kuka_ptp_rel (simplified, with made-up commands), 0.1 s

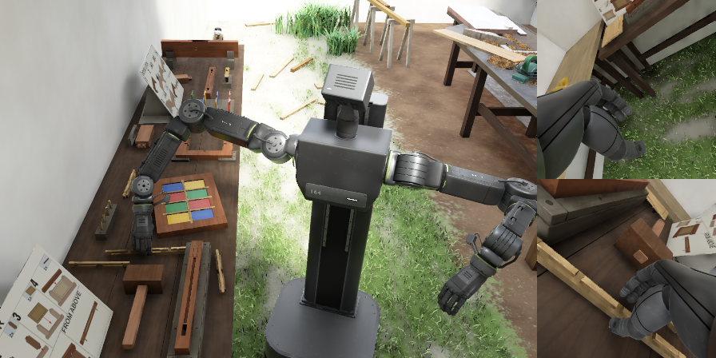R joints 40 105 -76 92 147 -32 -72, 353 -555 29, 0 0 -100, 92 40 0, 30, tips 12 17 104, 17 61 106, 3 60 105, -11 61 102, -23 63 92. L joints 130 100 -124 119 104 -65 -28, 398 363 154, 0 0 -100, -70 72 0, 39, tips 13 -14 105, 18 -65 105, 3 -65 105, -10 -66 102, -23 -68 92. Torso joints 622. Base. Camera 1335 158 1076, -79 -25 -55, -31 95 2

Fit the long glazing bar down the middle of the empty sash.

R: PTP_REL {A1 0.00, A2 -0.17, A3 -0.12, A4 -0.07, A5 0.03, A6 0.14, A7 -0.09}
R: GRIP(30.9)
